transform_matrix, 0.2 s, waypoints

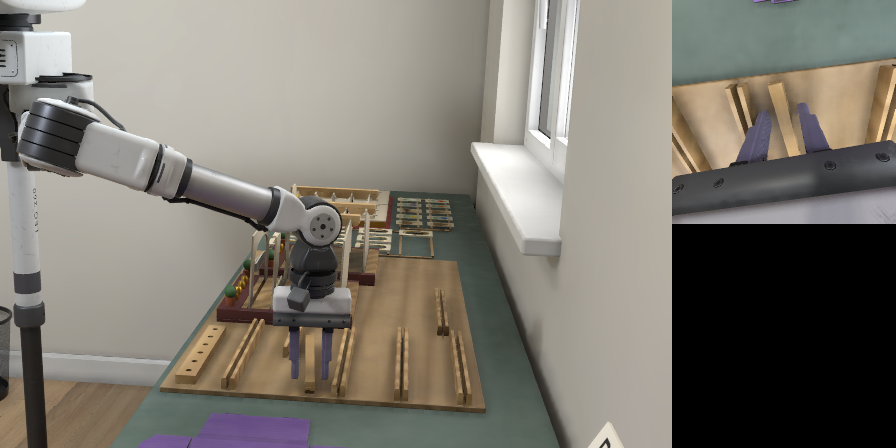R 704 -220 32, 0 -1 -100, -100 -10 0, 32. Base. Camera 816 -1447 526, -6 97 -22, 100 7 3
matrix: 0.098 -0.995 0.000 0.704 -0.995 -0.098 -0.009 -0.220 0.009 0.001 -1.000 0.032; gripper: 0.032
base: 0.000 0.000 0.000

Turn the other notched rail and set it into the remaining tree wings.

matrix: 0.107 -0.994 0.002 0.704 -0.994 -0.107 -0.010 -0.220 0.010 -0.001 -1.000 0.026; gripper: 0.000
base: -0.001 0.000 0.000
